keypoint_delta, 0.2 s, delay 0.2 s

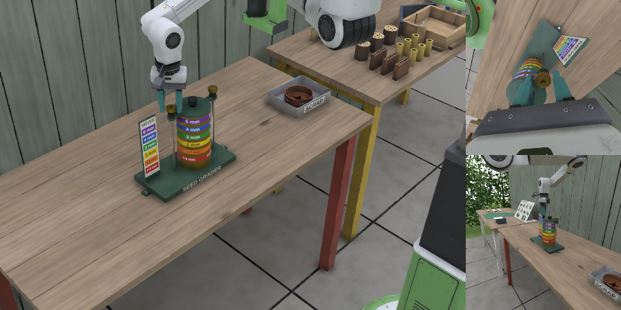R -163 941 1425, 0 100 0, -100 0 1, 38. Base. Camera 1201, 1 62 79, 100 -1 0

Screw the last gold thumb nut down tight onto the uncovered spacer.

R500500500479499546522499455 B500500500
